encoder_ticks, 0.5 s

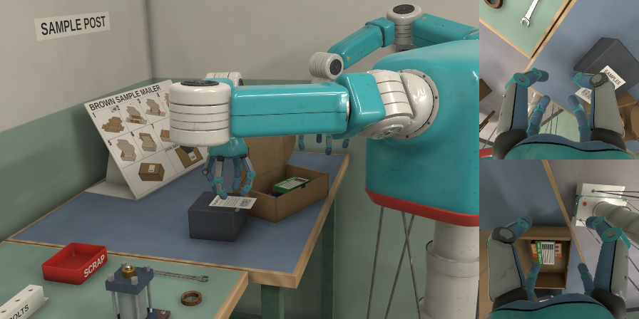R joints 100 39 -93 103 -80 70 123, 413 -72 138, 1 2 -100, -75 66 0, 102, tips 0 -58 123, 58 0 123, 0 57 123, -58 0 123. L joints 59 83 -56 126 -87 89 79, 351 344 145, -4 3 -100, 92 38 -3, 46, tips 0 29 124, 30 0 123, 0 -30 123, -30 0 123. Torso joints 478. Base. Camera -445 1093 554, 68 -67 -30, -71 -70 -4
3189,2486,988,3225,1143,2847,3449,102,0,-58,123,58,0,123,0,57,123,-58,0,123,2718,2997,1415,3484,1063,3064,2944,46,0,29,124,30,0,123,0,-30,123,-30,0,123,478,0,0,2048

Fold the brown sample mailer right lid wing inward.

3145,2662,975,3227,1149,2893,2934,102,0,-58,123,57,0,123,0,57,123,-57,0,123,2776,2816,1371,3447,997,3093,3172,46,0,29,123,30,0,123,0,-30,123,-30,0,123,480,0,0,2048
